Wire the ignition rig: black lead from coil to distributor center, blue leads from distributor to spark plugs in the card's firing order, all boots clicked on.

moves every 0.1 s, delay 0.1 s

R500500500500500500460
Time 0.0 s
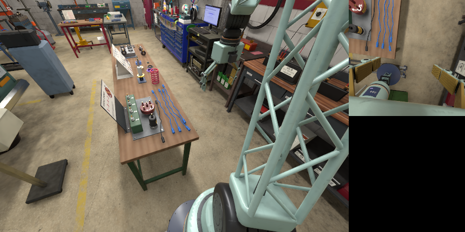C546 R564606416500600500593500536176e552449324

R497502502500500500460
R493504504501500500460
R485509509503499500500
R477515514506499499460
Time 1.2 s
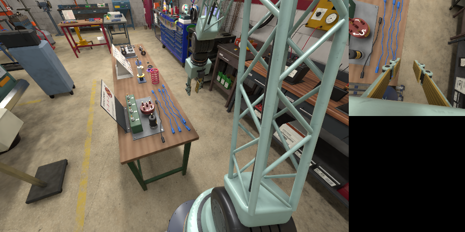C546 R530628437500596528593490535043e538455337

R455528527512500506500
R454529527512500506500
R454529528512501507500
R453529527512501507500
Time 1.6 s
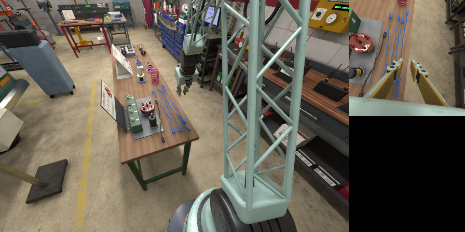C546 R513640449493591542594492533030e530462349

R449529527512501507500
R452530527512501508500
R456530528512501509500
R456530527512500509500
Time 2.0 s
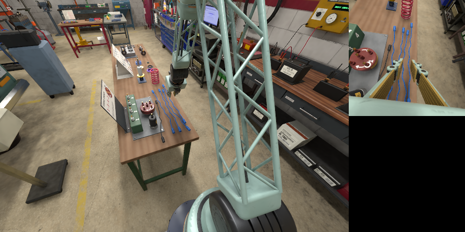C546 R494652460487583555595496530030e519474362

R456530528509500507500
R456530528
R456530529
R457531528
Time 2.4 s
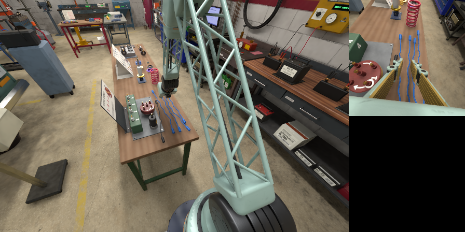C546 R476664471482576562596500529030e507489375

R461529526
R467528522
R477522515
R486516509
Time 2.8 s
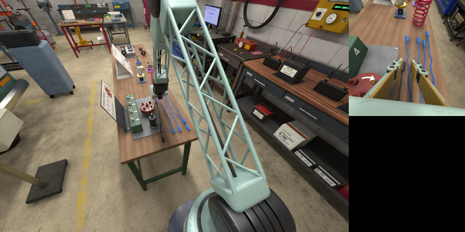C546 R461676481482576562596500529030e496502383

R494508504502499501500
R498503501
hold
hold
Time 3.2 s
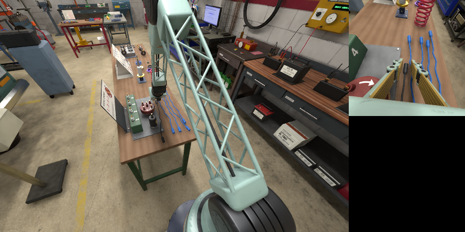C546 R458679483481576563596500530030e493508386

R500501500
R500504499
R499508498
R499513498500500501500
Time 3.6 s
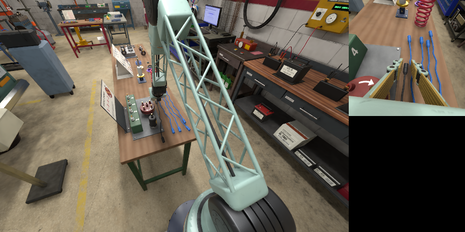C546 R458680483480575563595500530030e493508386

R499517498
R500515499
R500510500
hold
